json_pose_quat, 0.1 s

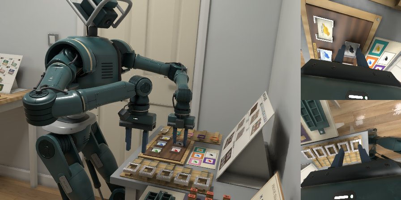R 354 -296 910, 0 -1 -100, -100 -1 0, 43. L 438 38 826, 1 0 -100, 100 -1 1, 33. Base. Camera 648 -1158 1282, -28 93 -22, 95 30 6
{"right": {"position": [0.354, -0.296, 0.910], "rotation": [0.005, 0.711, -0.703, 0.002], "gripper": 0.043}, "left": {"position": [0.438, 0.038, 0.826], "rotation": [0.002, 0.709, 0.705, 0.002], "gripper": 0.033}, "base": [0.000, 0.000, 0.000]}

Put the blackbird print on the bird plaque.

{"left": {"position": [0.438, 0.038, 0.825], "gripper": 0.048}}
